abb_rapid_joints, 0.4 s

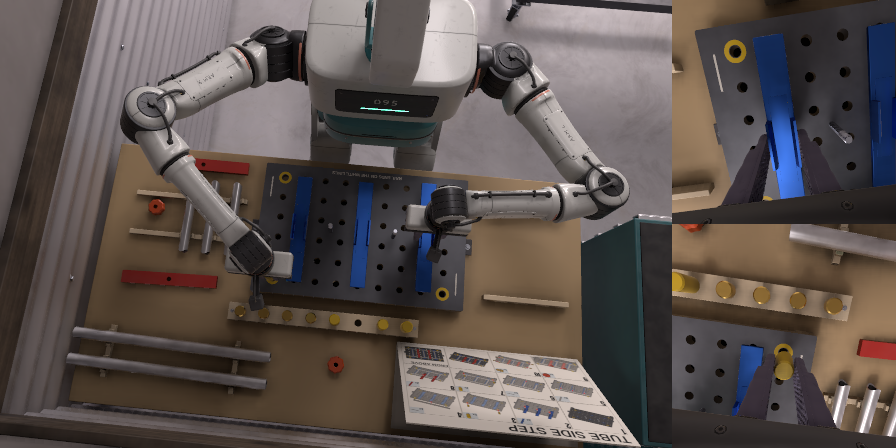R joints 123 39 -125 96 -66 76 47, 483 -225 918, 0 0 -100, -2 -100 0, 24. L joints 92 39 -82 120 96 -97 -98, 362 127 905, -1 0 -100, -1 -100 0, 36. Torso joints 288. Base. Camera 649 -53 2110, -24 -3 -97, -8 100 -1
T_ROB_R: MoveAbsJ [123.0,39.0,-124.6,95.9,-65.7,76.4,47.1], vmax, fine, tool0;
T_ROB_R: g_MoveTo 24.2;
T_ROB_L: MoveAbsJ [92.2,38.6,-82.3,120.4,96.4,-97.2,-98.3], vmax, fine, tool0;
T_ROB_L: g_MoveTo 35.8;
Set_torso [288.3];
Set_base [0.0,0.0,0.0];

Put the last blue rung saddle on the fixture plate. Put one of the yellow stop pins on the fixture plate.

T_ROB_R: MoveAbsJ [123.0,39.0,-124.6,96.0,-65.7,76.3,47.2], vmax, fine, tool0;
T_ROB_R: g_MoveTo 0.0;
T_ROB_L: MoveAbsJ [91.2,39.1,-83.1,120.8,95.0,-96.2,-98.6], vmax, fine, tool0;
T_ROB_L: g_MoveTo 25.7;
